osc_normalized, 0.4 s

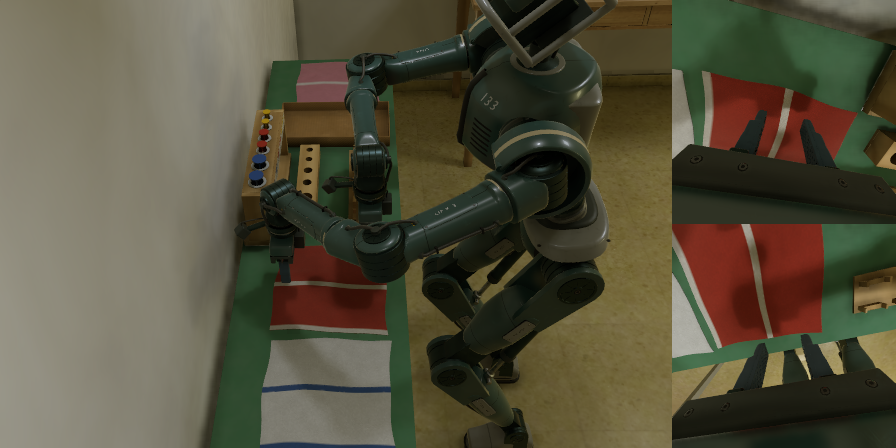R 349 114 121, -1 1 -100, 1 -100 -1, 45. L 533 143 55, 1 1 -100, 0 -100 -1, 46. Base. Camera 346 1184 1195, 5 -72 -69, -100 -3 -4

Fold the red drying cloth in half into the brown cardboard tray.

[0.011, 0.222, -0.333, 0.000, 0.000, 0.000, 0.18, 0.000, 0.003, -0.058, 0.000, 0.000, 0.000, 0.16, 0.000, 0.000, 0.000]
